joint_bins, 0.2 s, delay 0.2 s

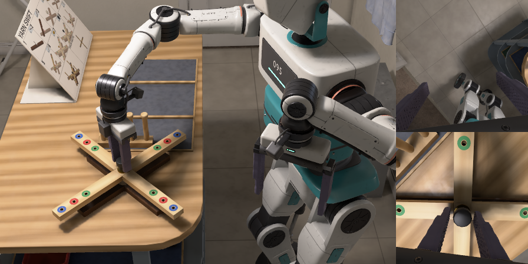R joints 95 17 -98 66 -83 86 32, 566 -102 88, 0 0 -100, -29 96 0, 44. L joints 169 73 -132 111 -60 115 -102, 310 391 321, 0 0 -100, 67 -74 0, 128. Torso joints 380. Base. Camera 789 1193 1287, -25 -72 -65, -94 35 -3

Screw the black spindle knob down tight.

127 128 129 129 127 128 40 88 128 129 128 129 128 128 128 255 129 128 128 128
